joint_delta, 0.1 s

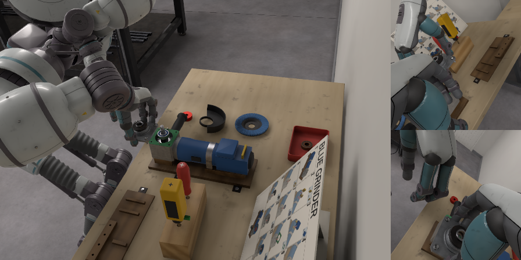R joints 5 104 49 123 135 -70 -45, 521 -275 191, 1 2 -100, 8 100 2, 67, tips 22 14 153, 34 102 155, 9 102 154. L joints 153 12 -81 135 80 -82 93, 397 -196 183, 2 -1 -100, -82 58 -3, 40, tips 22 -28 153, 34 -88 155, 9 -89 154. Torso joints 274. Base. Camera 908 -952 817, -25 72 -65, 96 25 -9

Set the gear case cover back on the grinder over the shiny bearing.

R479568509498522566515485t503544490i498478497m499477494 L502499500498505502500499t500500501i500500500m500500500 B500500500
